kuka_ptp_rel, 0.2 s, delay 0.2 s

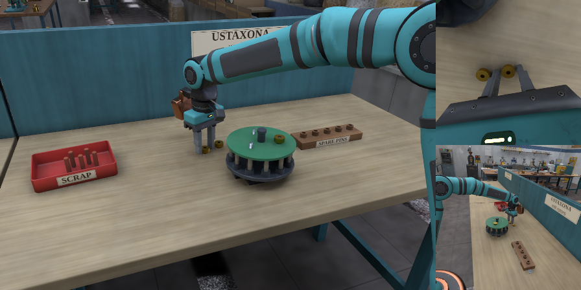R joints 9 15 96 0 69 0, 779 -112 819, 0 0 -100, 15 99 0, 37. Base. Camera 225 545 1294, 53 -70 -48, -79 -61 0

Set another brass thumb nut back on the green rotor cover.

PTP_REL {A1 -0.02, A2 -0.02, A3 0.08, A4 0.00, A5 -0.01, A6 0.02}
GRIP(0.0)
